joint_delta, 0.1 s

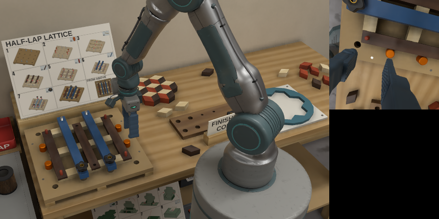R joints -31 29 122 1 29 123, 419 233 142, 0 1 -100, 100 -6 0, 48. Torso joints 298. Base. Camera -655 604 1077, 72 -34 -60, -41 -91 2

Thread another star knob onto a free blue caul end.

R581490523491492397500 B500500500
